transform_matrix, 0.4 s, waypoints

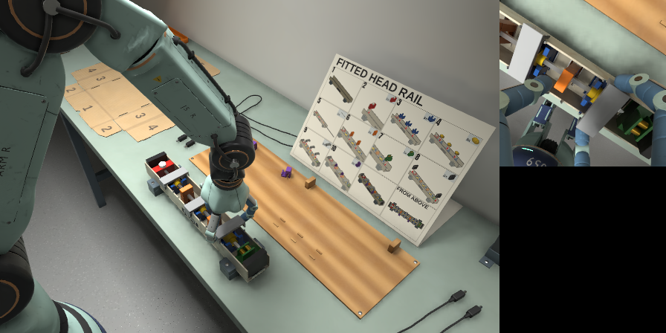R 359 -78 83, 5 21 -98, -21 -95 -22, 77, tips 0 -46 146, 41 23 147, -41 23 147. Base. Camera -44 -484 752, 57 46 -67, 61 -79 -2
matrix: 0.977 -0.209 0.052 0.359 -0.215 -0.953 0.214 -0.078 0.005 -0.220 -0.975 0.083; gripper: 0.077; thumb: 0.000 -0.046 0.146; index: 0.041 0.023 0.147; middle: -0.041 0.023 0.147
base: 0.000 0.000 0.000

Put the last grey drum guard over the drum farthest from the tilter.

matrix: 0.977 -0.205 0.052 0.359 -0.211 -0.955 0.209 -0.078 0.007 -0.216 -0.976 0.066; gripper: 0.062; thumb: 0.000 -0.046 0.147; index: 0.025 0.020 0.144; middle: -0.025 0.021 0.144
